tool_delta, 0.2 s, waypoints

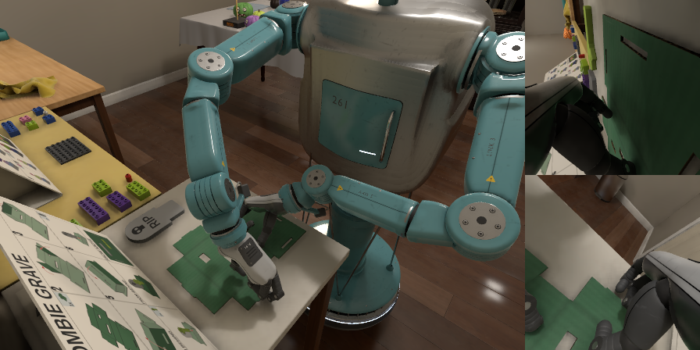R -23 566 355, -12 99 10, 75 15 -65, 28, tips 16 17 107, 16 77 107, 6 44 74. L -53 566 471, -51 66 -56, 75 2 -66, 44, tips 9 -7 124, 12 -88 125, 6 -44 74. Base. Camera 1337, -1 62 78, 100 1 0

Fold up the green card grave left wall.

R497502503500500500501t500500500i500500500m500500500 L513504511498504502500t516501500i507502501m500500501 B500500500
